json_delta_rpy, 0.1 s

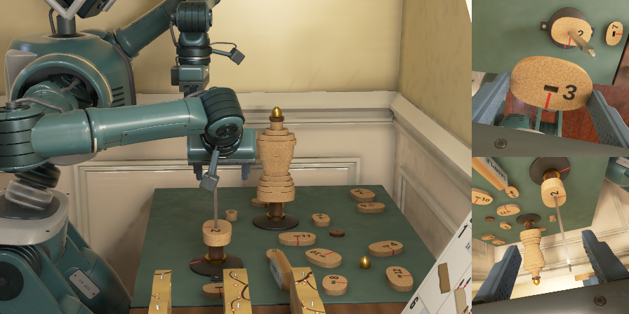R 340 -308 251, 2 73 -68, -100 2 0, 68. L 291 -99 293, 0 0 -100, -11 -99 0, 85. Base. Camera 317 -1600 644, 4 96 -27, 100 -4 0

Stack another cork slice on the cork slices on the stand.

{"left": {"position": {"x": 1.4, "y": -3.2, "z": 0.8}, "rotation": {"roll": -0.2, "pitch": 0.1, "yaw": 1.0}, "grip": 0.76}}
